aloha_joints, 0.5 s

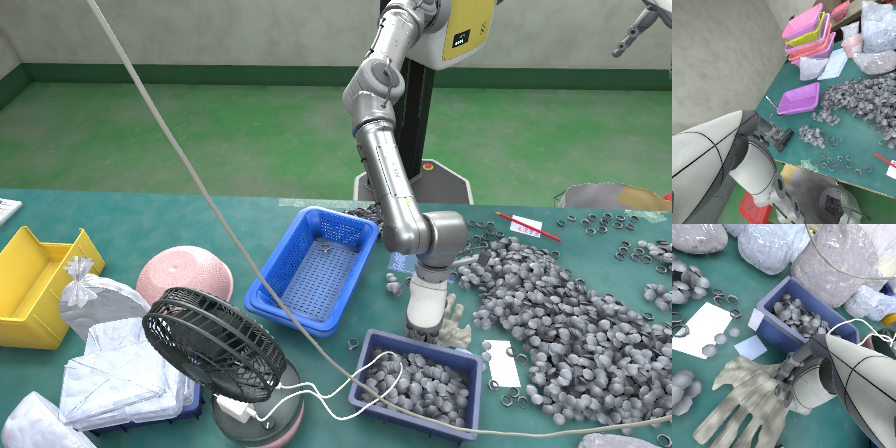R joints 61 75 -87 40 -82 51 -140, 632 -717 770, -11 19 -98, 51 -83 -22, 0, tips 19 49 131, 26 64 136, 5 60 135, -11 57 131. L joints 107 30 -65 79 -107 93 -110, 620 -90 1122, 0 0 -100, -100 0 0, 104, tips 9 10 133, 25 -112 135, 6 -113 135, -11 -113 131. Torso joints 622. Camera 857 -1125 1559, -53 42 -73, 65 76 -3
[1.876, 0.529, -1.139, 1.384, -1.874, 1.617, -1.916, 1.00, 0.009, 0.010, 0.133, 0.025, -0.112, 0.135, 0.006, -0.113, 0.135, -0.011, -0.113, 0.131, 1.057, 1.311, -1.511, 0.692, -1.428, 0.893, -2.446, 0.00, 0.019, 0.049, 0.131, 0.026, 0.064, 0.136, 0.005, 0.060, 0.135, -0.011, 0.057, 0.131, 0.622]

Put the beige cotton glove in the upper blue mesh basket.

[1.877, 0.526, -1.140, 1.378, -1.873, 1.616, -1.920, 1.00, 0.009, 0.010, 0.133, 0.025, -0.112, 0.135, 0.006, -0.113, 0.135, -0.011, -0.113, 0.131, 1.031, 1.210, -1.452, 0.462, -1.280, 1.060, -2.672, 0.00, 0.022, 0.079, 0.114, 0.021, 0.039, 0.124, 0.006, 0.049, 0.129, -0.011, 0.057, 0.131, 0.622]
